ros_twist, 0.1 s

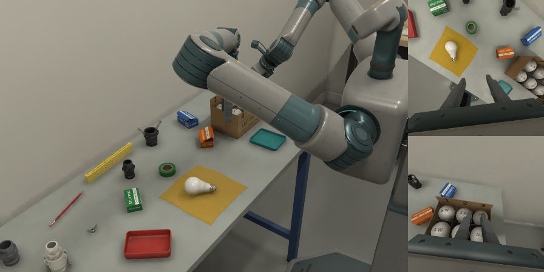R 595 -238 155, 64 -8 -76, -13 -99 0, 27. L 493 88 234, 0 0 -100, 59 -81 0, 62. Base. Camera -82 1171 993, 43 -70 -57, -86 -50 -3

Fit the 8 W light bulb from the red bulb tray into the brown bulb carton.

right_twist: {linear: {x: -0.049, y: -0.176, z: 0.099}, angular: {x: 0.00, y: 0.00, z: 0.00}}
right_gripper: {position: 0.034}
left_twist: {linear: {x: 0.000, y: 0.000, z: 0.000}, angular: {x: 0.00, y: 0.00, z: 0.00}}
left_gripper: {position: 0.062}
cmd_vel: {linear: {x: 0.000, y: 0.000}, angular: {z: 0.00}}
